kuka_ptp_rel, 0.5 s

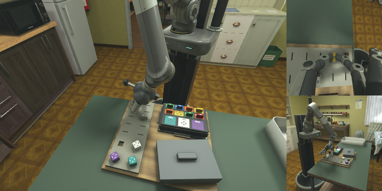R joints 19 49 36 120 -95 64 -141, 513 -28 56, 5 -44 -89, -95 -30 9, 2, tips 0 -15 175, 30 110 168, 0 11 177, -30 112 167. Torso joints 837. Base. Camera 898 282 580, -61 -41 -68, -54 84 -1

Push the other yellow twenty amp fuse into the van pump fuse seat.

PTP_REL {A1 0.32, A2 -8.63, A3 6.24, A4 1.89, A5 8.80, A6 4.64, A7 -6.38}
GRIP(0.0)
SET_index({index_x 0.0, index_y -6.8, index_z 4.5})
SET_ring({ring_x 0.0, ring_y -9.2, ring_z 4.9})
SET_torso({t1 -0.8})
